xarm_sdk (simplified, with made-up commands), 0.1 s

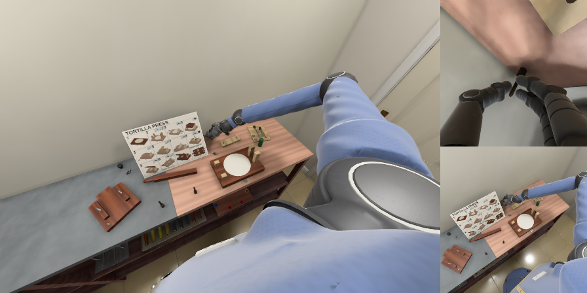R 862 -387 939, 69 12 -71, -51 77 -37, 7, tips 0 -15 177, 15 14 178, -15 15 178. Base. Head -30 49. Camera 124 -48 1702, 57 -32 -76, -50 -87 0
arm.set_servo_cartesian([862.3, -386.5, 939.2, -152.3, 36.6, -129.2])
arm.set_gripper_position(39)
arm.move_thumb(0.0, -15.1, 176.7)
arm.move_index(15.2, 13.8, 178.2)
arm.move_middle(-15.2, 14.9, 177.9)
base.move(0.0, 0.0, 0.0)
head.move(-29.8, 48.7)

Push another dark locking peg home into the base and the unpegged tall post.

arm.set_servo_cartesian([862.3, -386.4, 939.1, -152.2, 36.6, -129.1])
arm.set_gripper_position(0)
arm.move_thumb(0.0, -10.1, 176.7)
arm.move_index(15.2, 8.8, 178.2)
arm.move_middle(-15.2, 10.9, 177.9)
